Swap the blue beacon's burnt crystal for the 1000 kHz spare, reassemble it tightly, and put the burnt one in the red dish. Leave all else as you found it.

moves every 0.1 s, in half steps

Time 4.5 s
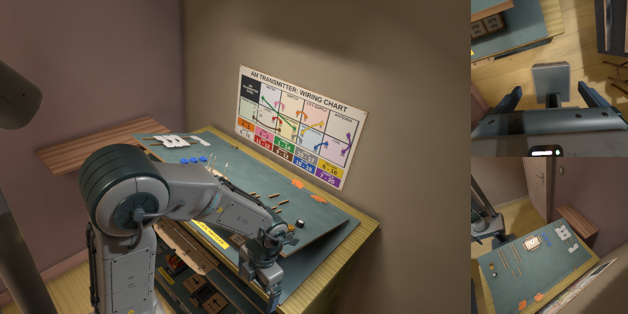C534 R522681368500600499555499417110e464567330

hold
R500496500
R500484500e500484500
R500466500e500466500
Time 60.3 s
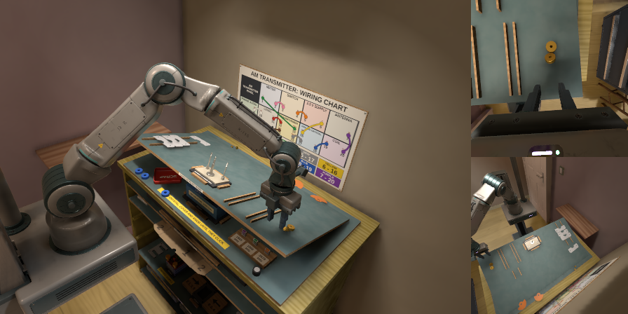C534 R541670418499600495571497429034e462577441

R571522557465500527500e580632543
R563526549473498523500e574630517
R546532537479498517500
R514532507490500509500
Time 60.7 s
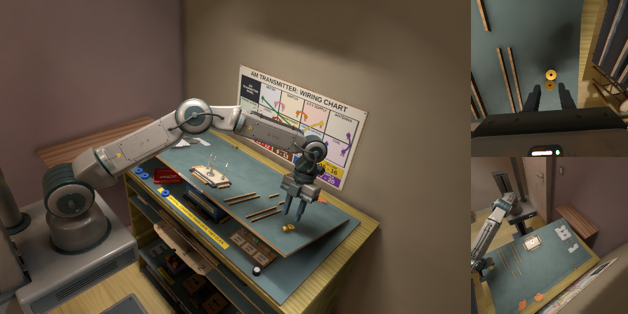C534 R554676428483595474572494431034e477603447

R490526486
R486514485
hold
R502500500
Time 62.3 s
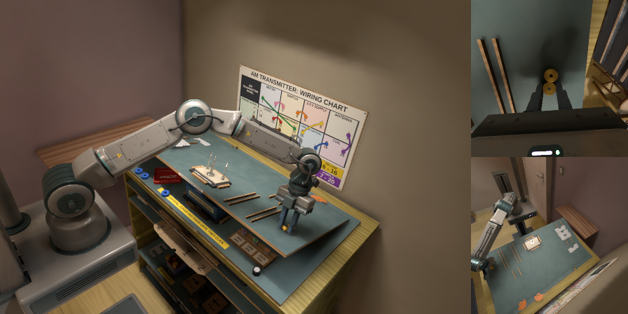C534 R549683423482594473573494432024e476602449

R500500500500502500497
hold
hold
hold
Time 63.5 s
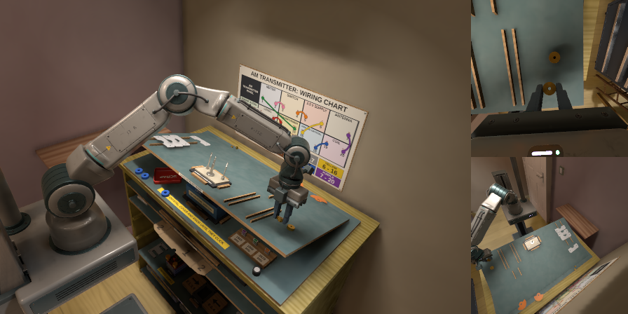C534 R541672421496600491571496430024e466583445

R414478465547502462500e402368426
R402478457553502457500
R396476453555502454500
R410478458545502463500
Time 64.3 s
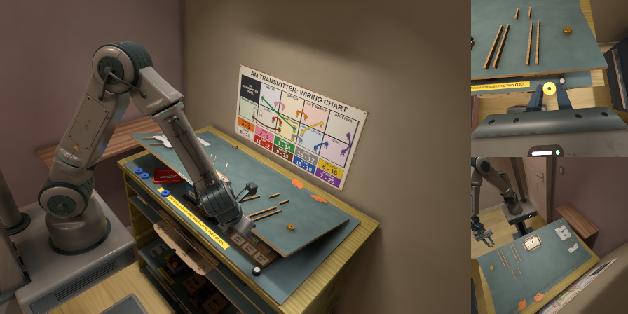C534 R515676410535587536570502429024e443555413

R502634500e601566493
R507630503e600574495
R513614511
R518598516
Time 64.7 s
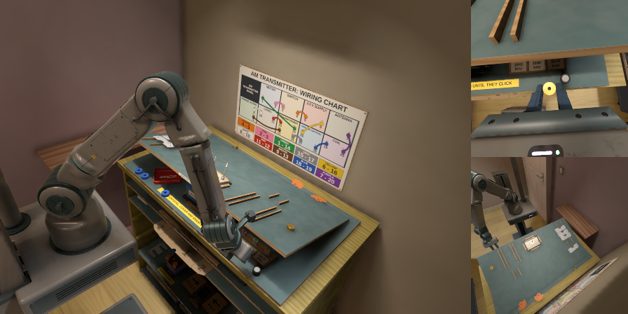C534 R516702411534587536570502429024e462570412

R519586520
R519568518
R516548515
R508524508
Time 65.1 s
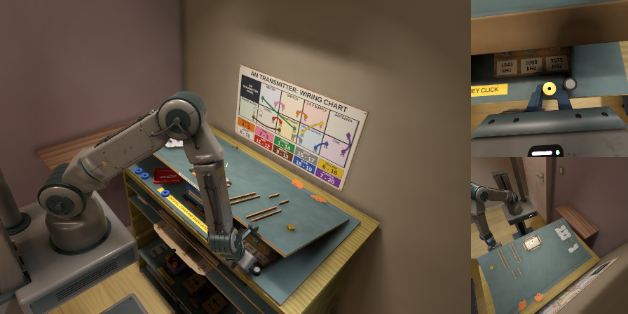C534 R520715415534587536570502429024e472581413

hold
hold
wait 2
R500500500
R500504500
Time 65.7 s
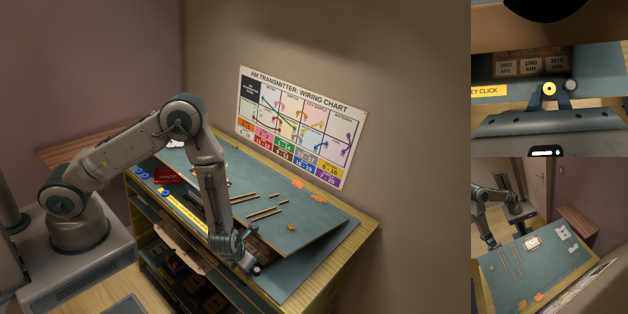C534 R520715415534587536570502429024e473582413

R500508500
R500510500
R500510500
R500510500
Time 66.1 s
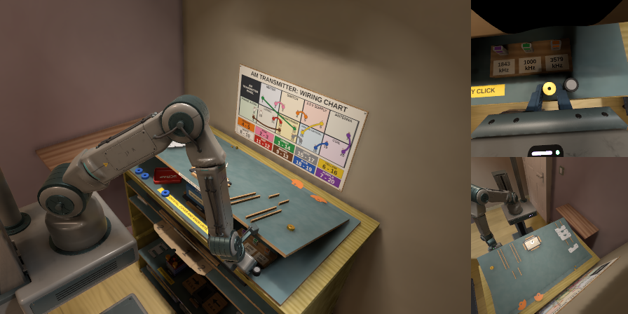C534 R520717415534587536570502429024e474584413

R500508500
R500500500
hold
hold
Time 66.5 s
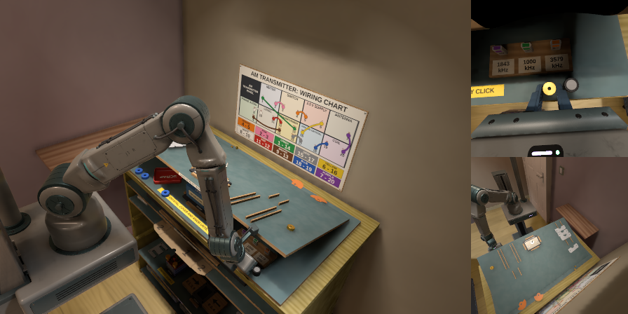C534 R520717415534587536570502429024e474584413

hold
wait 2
R500500500500500500508
hold
hold
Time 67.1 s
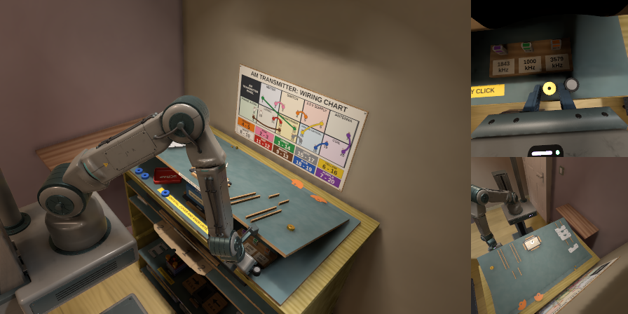C534 R520717415534587536570502429032e474584413

hold
hold
hold
R493472496
R487444489
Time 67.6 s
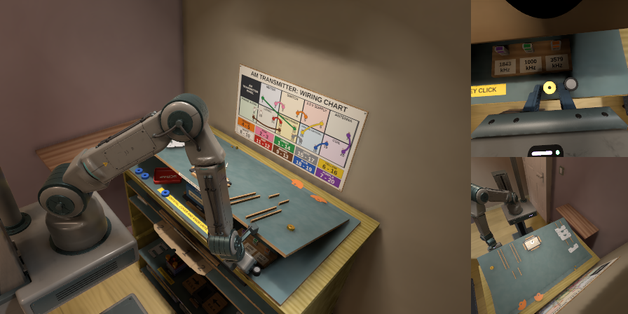C534 R519714414534587536570502429032e473582413

R481420482
R479414480
R481406482
R482396486
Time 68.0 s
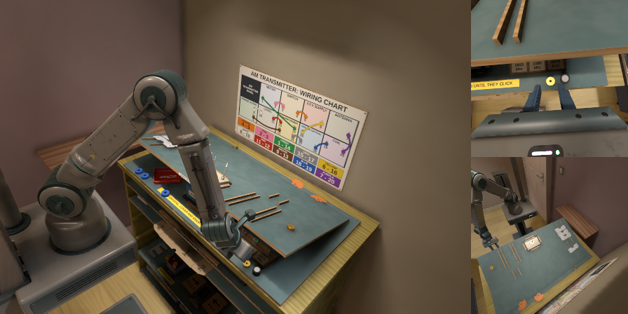C534 R515696410534587536570502429032e461569412

R490378492
R496368501
R501378504
R508402506
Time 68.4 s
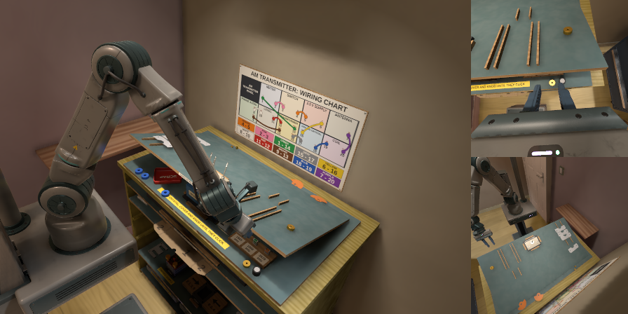C534 R515671410535587536570501429032e442555413

R530448515494500508500
R558490527487500513500
R595520547477500524500e576552577
R621528558470502532500e602584603
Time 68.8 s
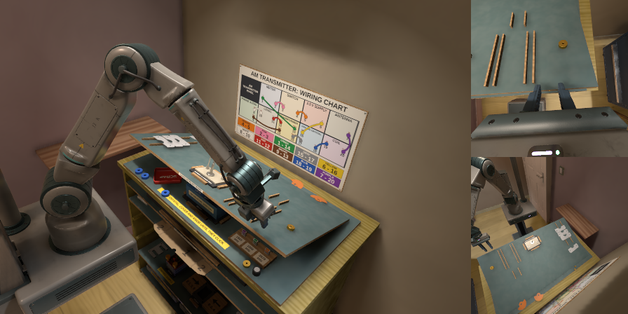C534 R526668415526592528570502429032e445558421

R628532562467500533500e610608608
R622532557466500531500
R603532544471500525500
R580534535478502520500
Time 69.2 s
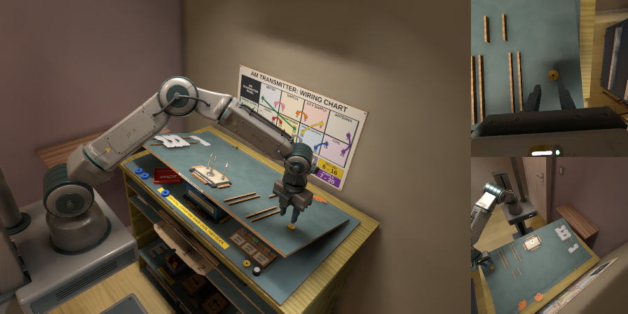C534 R552675427503600503570500428032e467582439

R545538516488502509500
R513542501
R496530493
R495512497
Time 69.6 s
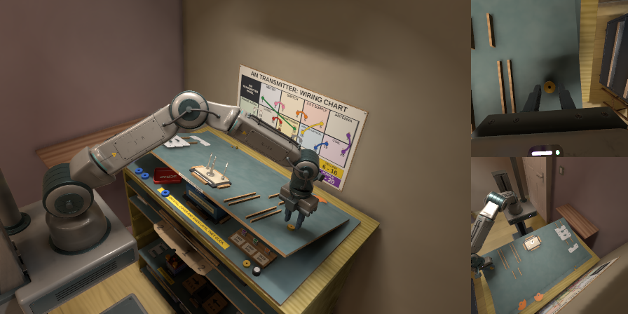C534 R555682427500600500569500428032e474592441

R500502500500500500500
hold
hold
R498506499
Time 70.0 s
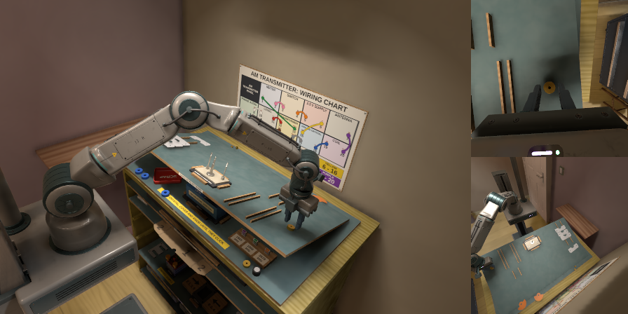C534 R555682427500600500569500428032e474592441

R497514497
R495520497
R497520495
R495514497
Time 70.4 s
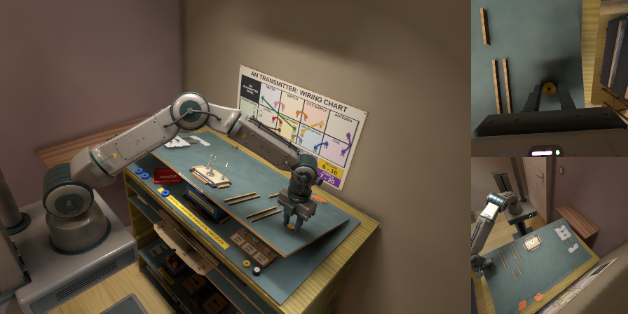C534 R555686427500600500569500428032e474593441

R498508499
hold
R500502500
R500500500500500500489
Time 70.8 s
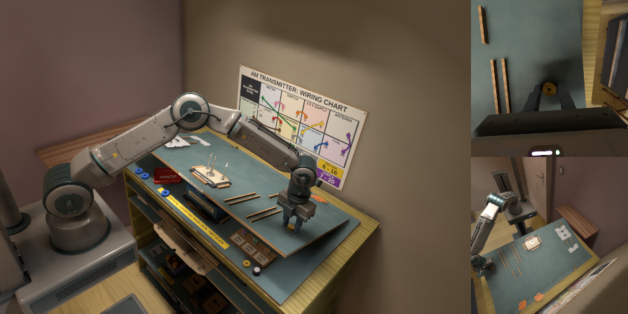C534 R554687426500600500569500428027e474593441

hold
R500500500
hold
R500500500500500500496
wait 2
R502492501
R503482503
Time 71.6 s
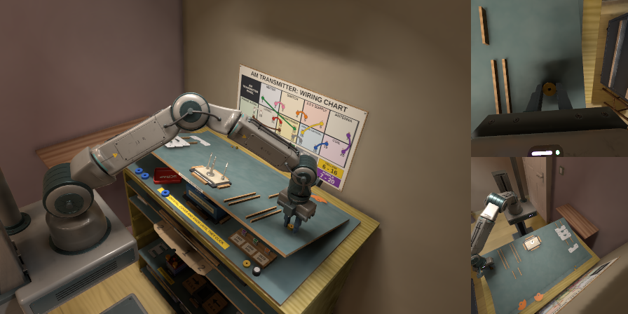C534 R555686427500600500569500428025e474593441

R508466506
R504454509502500500500e490488502
R480448503505500495500
R443452493508500492500
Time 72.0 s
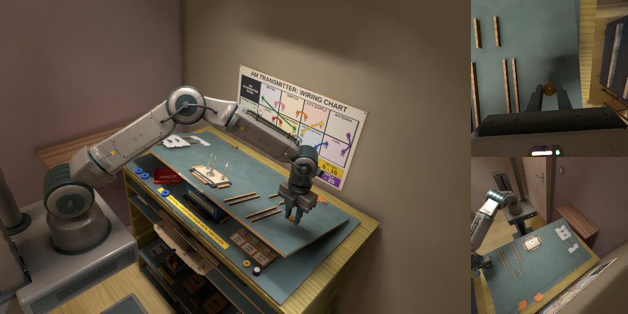C534 R553677428502600502569500428025e471589441

R401456480513500487500
R374462472517500484500
R356464466520500481500
R346468464522500478500e370386428
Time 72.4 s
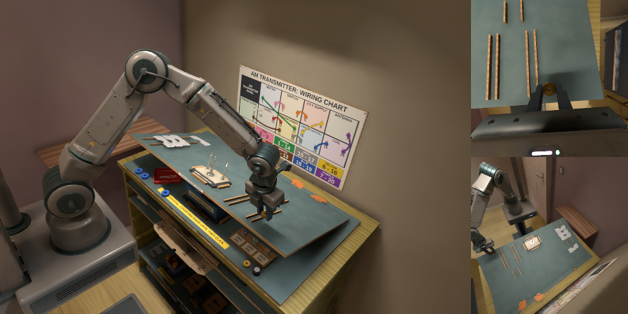C534 R527669422516598514569500428025e451564434

R363476467518500481500
R393484474514500489500
R439518484507500496500
R473560490
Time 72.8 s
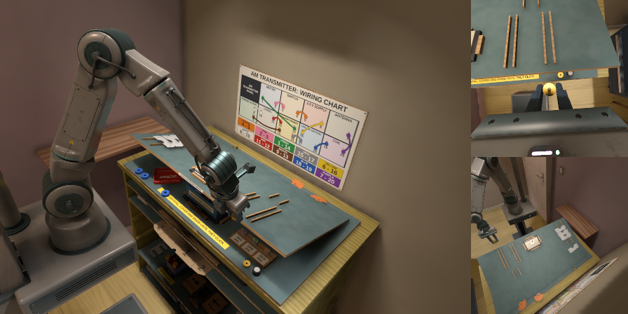C534 R508669418524595523569500428025e433551422

R493604496500500500500
R501630498
R504632501
R512620507e596566488
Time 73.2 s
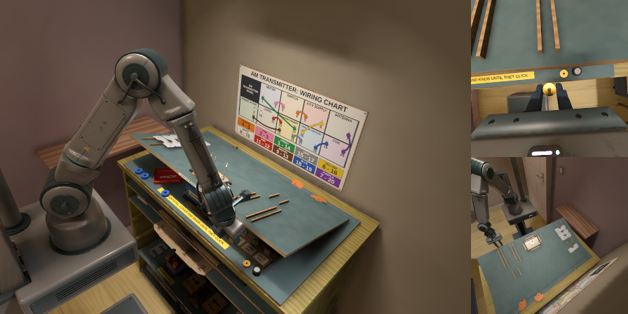C534 R508694418523595523570500428025e450560421

R518604514e585566494
R521592520
R519578518
R516562517
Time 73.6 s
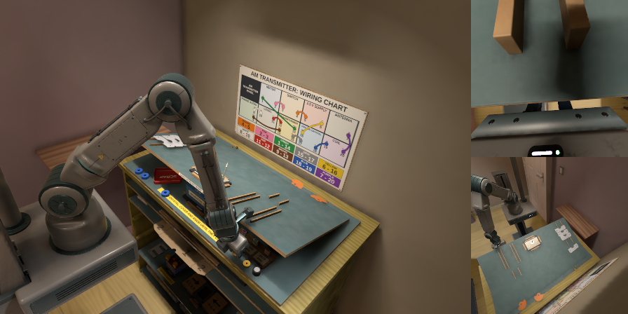C534 R511713421523595523570500428025e465574420

R511538510
R505514505
hold
hold
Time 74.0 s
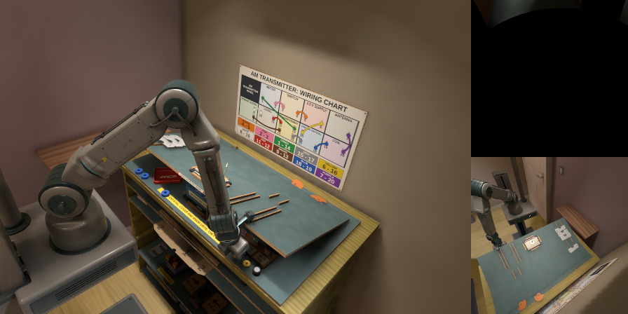C534 R512716422523595523570500428025e469578420

hold
R500502502
R500506500
R500510500
R500510500
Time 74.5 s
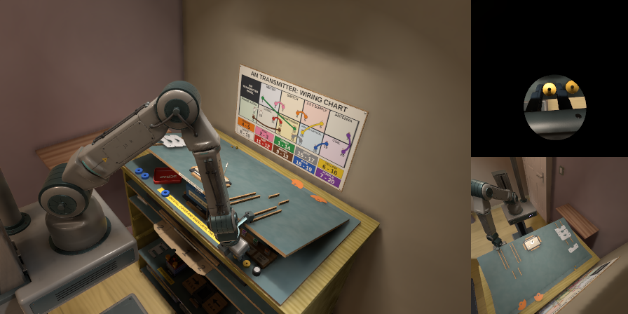C534 R512717422523595523570500428025e470578421

R500508500
R500508500
R500500500
hold
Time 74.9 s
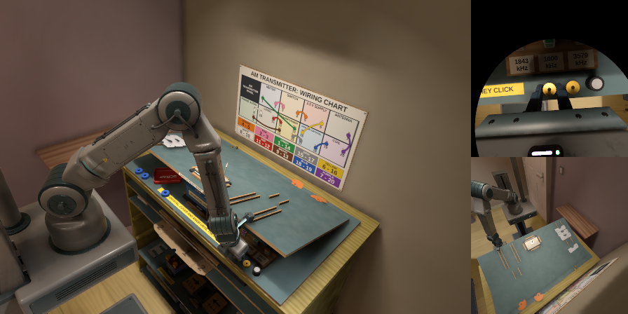C534 R512718422523595523570500428025e470579421

hold
hold
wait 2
R500500500500500500510
R500500500500500500508
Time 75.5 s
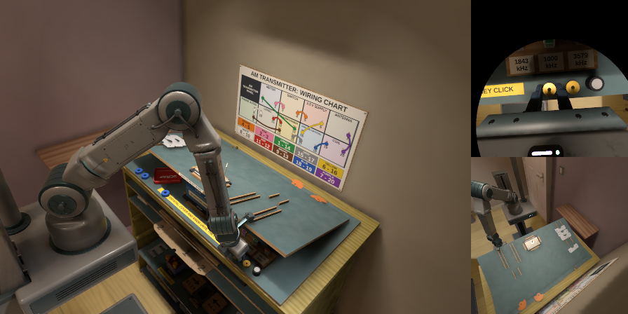C534 R512718422523595523570500428027e470579421

hold
hold
hold
hold
R495472495
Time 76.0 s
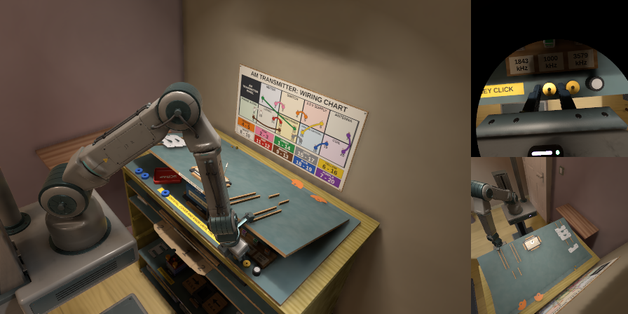C534 R512718422523595523570500428033e470579421

R489442488
R481418482
R477412481
R479406482
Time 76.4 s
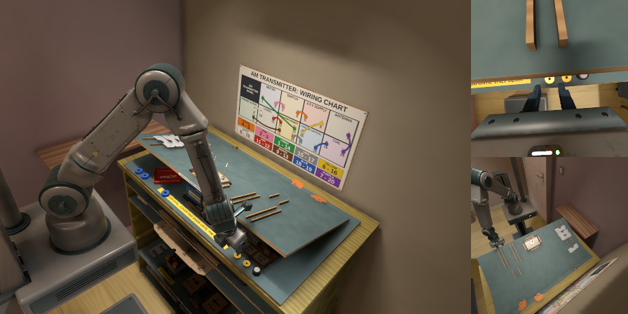C534 R509701419524594523570500428033e460568419

R484396485
R490380492
R498368499
R501378504e409454513
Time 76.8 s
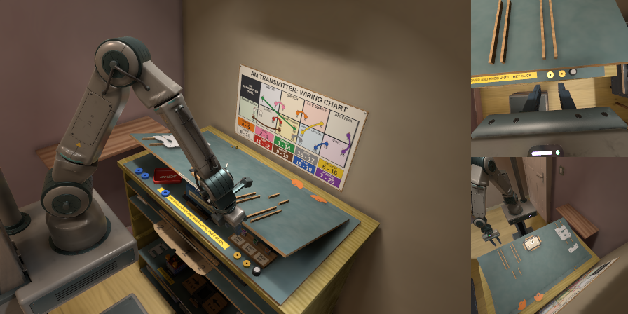C534 R507679417524594523570500428033e441555421

R503402503
R502444501
R502480500
hold
